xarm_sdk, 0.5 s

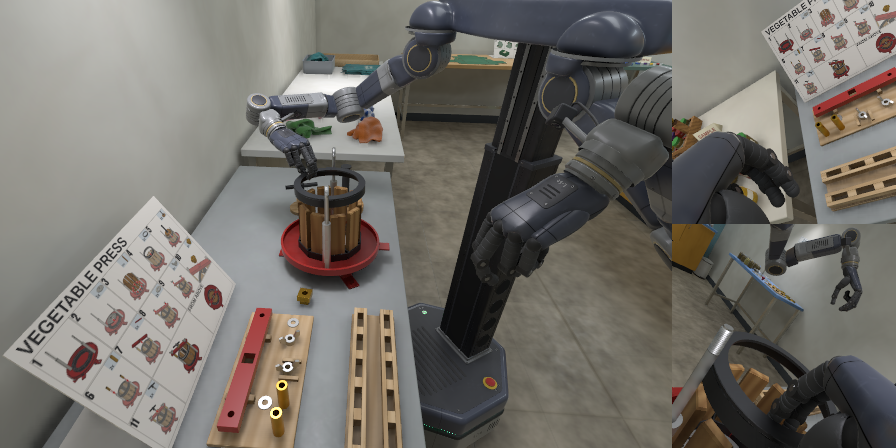R 416 -233 236, -17 41 -90, -20 88 43, 12, tips 15 31 124, 25 57 126, 7 58 126, -10 43 56, -22 42 51. L 398 379 362, 0 0 -100, -97 26 0, 23, tips 15 -28 124, 24 -66 126, 7 -66 125, -10 -40 66, -21 -39 60. Base. Camera 755 598 666, -38 -74 -55, -89 45 1
right.set_servo_cartesian([416.3, -233.0, 236.2, 154.2, -4.0, -165.3])
right.set_gripper_position(105)
right.move_thumb(14.8, 30.9, 123.8)
right.move_index(25.3, 57.3, 125.9)
right.move_middle(6.9, 58.4, 125.8)
right.move_ring(-10.0, 42.7, 55.9)
right.move_little(-21.9, 41.6, 50.9)
left.set_servo_cartesian([397.6, 378.6, 362.4, -180.0, -0.1, -104.9])
left.set_gripper_position(204)
left.move_thumb(15.3, -28.2, 123.9)
left.move_index(24.3, -66.3, 125.7)
left.move_middle(6.5, -66.2, 125.0)
left.move_ring(-10.0, -40.0, 65.8)
left.move_little(-21.2, -39.4, 59.7)
base.move(0.0, 0.0, 0.0)

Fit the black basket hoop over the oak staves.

right.set_servo_cartesian([416.0, -233.9, 229.7, 153.5, -4.5, -165.2])
right.set_gripper_position(0)
right.move_thumb(18.5, 48.4, 118.6)
right.move_index(21.5, 43.1, 120.2)
right.move_middle(5.5, 48.3, 120.4)
right.move_ring(-10.2, 42.8, 55.7)
right.move_little(-21.6, 41.6, 50.8)
left.set_servo_cartesian([397.5, 378.4, 362.5, -180.0, -0.1, -104.9])
left.set_gripper_position(207)
left.move_thumb(15.3, -28.0, 123.9)
left.move_middle(6.6, -66.3, 124.9)
left.move_ring(-10.0, -40.0, 66.0)
left.move_little(-20.9, -39.4, 59.7)
base.move(-0.1, 0.1, 0.0)
